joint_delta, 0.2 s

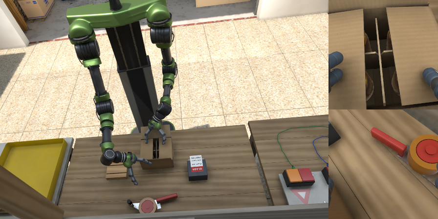R joints 1 22 67 57 -95 29, 661 -63 953, 49 51 -71, 71 -70 -1, 126, tips 0 -73 147, 12 74 147, -12 74 146. L joints -17 -22 110 47 -57 54, 439 42 912, 69 -18 -71, -32 -94 -7, 101, tips 0 60 145, 12 -57 147, -12 -59 146. Torso joints 744. Base. Camera 1327 104 2273, -65 3 -76, 18 98 -12

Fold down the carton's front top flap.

R492425633504474547500t500497498i500500500m500500501 L502501497499499499502t500501500i500500500m500500500 B500500500
